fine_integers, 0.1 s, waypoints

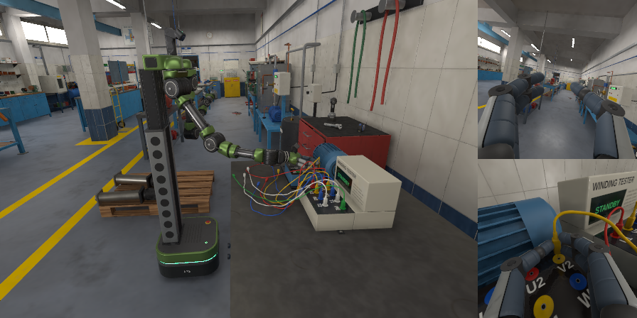R 793 -578 1052, 83 -53 -14, -54 -84 -2, 7, tips 0 -14 144, 12 10 147, -12 11 146. L 206 690 1329, -18 89 42, 98 15 11, 40, tips 0 29 146, 12 -28 147, -12 -28 146. Base. Camera 336 -1722 1531, 5 94 -35, 100 -7 -3
79295,-57805,105224,20428,-6205,17889,711,0,-1351,14442,1152,1019,14678,-1151,1119,14626,20556,69031,132874,-7269,-10052,-13131,4015,0,2902,14566,1151,-2838,14667,-1151,-2808,14624,0,0,0

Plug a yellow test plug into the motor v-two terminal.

79172,-57883,104348,20513,-6323,17893,0,0,321,13656,1151,-578,13978,-1152,-271,14036,20520,69096,132828,-7302,-10057,-13136,4058,0,2929,14542,1152,-2826,14660,-1152,-2924,14643,-3,35,2
